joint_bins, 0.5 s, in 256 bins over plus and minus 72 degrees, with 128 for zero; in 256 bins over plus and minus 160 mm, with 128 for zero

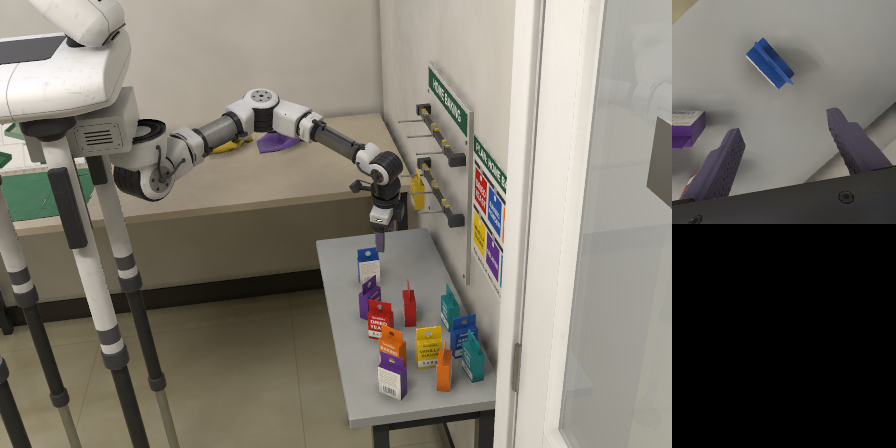R joints -45 97 107 92 -86 -83 -19, 790 69 156, 1 24 -97, 47 86 22, 74. Torso joints 676. Base. Camera 506 -1521 1093, 9 87 -48, 99 -14 -7

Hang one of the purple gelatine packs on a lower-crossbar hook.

162 119 134 103 109 98 147 173 127 128 128 128
